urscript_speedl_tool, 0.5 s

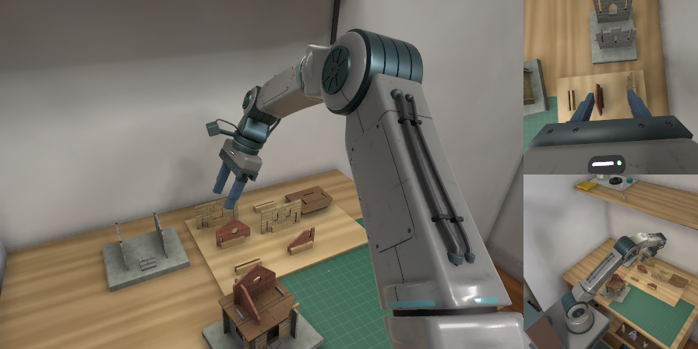R -84 466 688, -40 90 -20, -45 0 89, 60. Base. Camera 592, 0 51 86, 100 -1 0

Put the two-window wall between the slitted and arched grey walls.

speedl(in_tool([-0.186, -0.039, -0.114, 0.00, -0.04, -0.02]), a=5)
rq_move(173)
set_base([0.000, 0.000, 0.000])
